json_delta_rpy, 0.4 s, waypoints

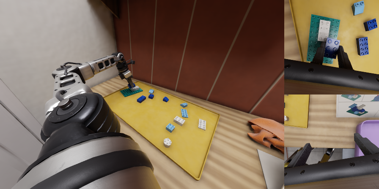R 327 -91 247, 27 22 -94, 64 -77 0, 110. L 308 680 83, 35 1 -94, 3 -100 0, 30. Base. Head 62 34. Camera 81 78 418, 39 74 -56, 88 -47 0

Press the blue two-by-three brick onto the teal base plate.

{"right": {"position": {"x": 0.1, "y": 0.1, "z": 0.0}}, "left": {"position": {"x": -18.5, "y": 25.9, "z": -23.1}, "rotation": {"roll": 0.1, "pitch": 0.5, "yaw": 2.9}, "grip": 0.19}, "base": {"forward": -0.3, "left": 0.1, "turn_left": 0.0}}
